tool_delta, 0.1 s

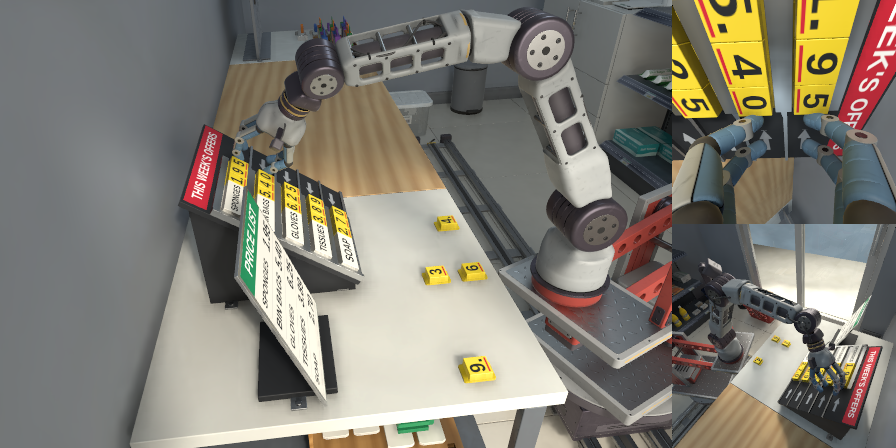R -181 440 932, -57 77 28, -82 -57 -8, 44, tips 18 -30 147, 18 30 147, -18 29 147, -18 -29 146. Base. Camera 629, -2 55 84, 100 4 0

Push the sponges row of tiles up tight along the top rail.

R501500499500500500503t501497500i500503500m500504500r500496500 B500500500
